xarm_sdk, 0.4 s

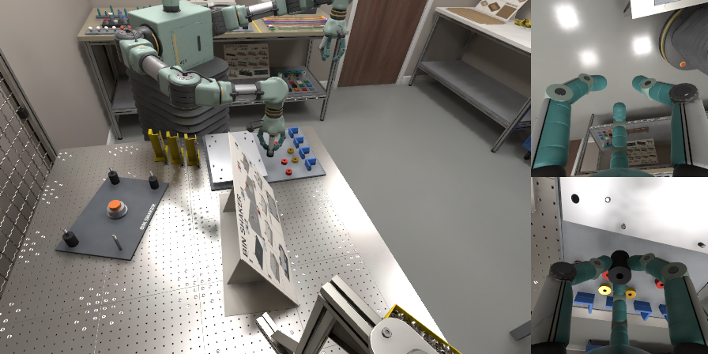R 586 -77 82, 0 0 -100, -55 83 0, 22, tips 0 -19 146, 17 10 145, -17 10 146. L 556 366 295, 0 0 -100, -35 -94 0, 37, tips 0 27 146, 23 -13 147, -23 -13 146. Base. Camera 1054 -821 767, -39 61 -69, 81 59 6
right.set_servo_cartesian([585.9, -77.1, 81.9, 179.9, 0.3, -146.5])
right.set_gripper_position(134)
right.move_thumb(0.0, -18.7, 145.7)
right.move_index(16.7, 9.9, 145.3)
right.move_middle(-16.7, 9.6, 145.9)
left.set_servo_cartesian([556.4, 366.1, 294.6, 179.7, 0.0, -20.5])
left.set_gripper_position(222)
left.move_thumb(0.0, 26.5, 146.2)
left.move_index(22.9, -13.3, 146.7)
left.move_middle(-23.0, -13.3, 146.2)
base.move(0.0, 0.0, 0.0)

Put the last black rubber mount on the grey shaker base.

right.set_servo_cartesian([520.1, -142.6, 138.5, 180.0, 0.0, -146.5])
right.set_gripper_position(42)
right.move_thumb(0.0, -8.8, 140.8)
right.move_index(4.7, 1.9, 139.3)
right.move_middle(-2.8, 1.5, 137.9)
left.set_servo_cartesian([555.7, 365.6, 295.1, 179.7, 0.1, -20.5])
left.move_index(22.4, -12.7, 146.5)
left.move_middle(-23.0, -13.4, 146.2)
base.move(0.0, -0.2, 0.0)
